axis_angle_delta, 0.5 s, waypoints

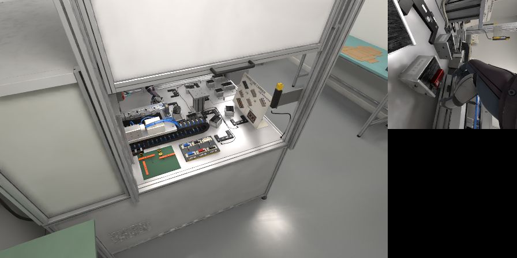R 374 -745 112, 3 -67 -74, 100 1 3, 40, tips 13 4 104, 12 75 105, 5 37 62, -8 34 55, -18 33 50. Base. Camera 1047 -2127 1252, -17 70 -69, 97 23 0

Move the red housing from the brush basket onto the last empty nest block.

position: 1.7 0.3 -3.3; rotation: 0.71 -0.16 0.69 0.1; gripper: 4.0; middle: 0.0 0.0 0.1; ring: 0.0 0.0 0.0; little: 0.0 0.0 0.1
base: 0.0 0.0 0.0
